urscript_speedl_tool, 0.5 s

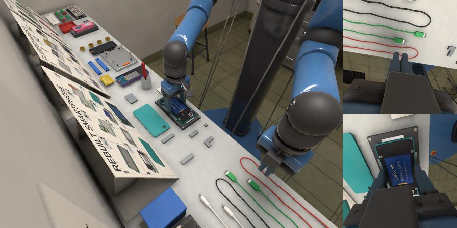R 3 572 510, 0 100 0, 78 0 62, 60. L 233 488 209, 0 100 0, -63 0 78, 7. Base. Camera 605, -2 78 63, 100 2 0

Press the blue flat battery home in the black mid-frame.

speedl(in_tool([0.000, -0.001, -0.009, 0.00, 0.00, 0.00]), a=5) # right
rq_move(103) # right
speedl(in_tool([0.000, 0.000, 0.000, 0.00, 0.00, 0.00]), a=5) # left
rq_move(233) # left
set_base([0.000, 0.000, 0.000])
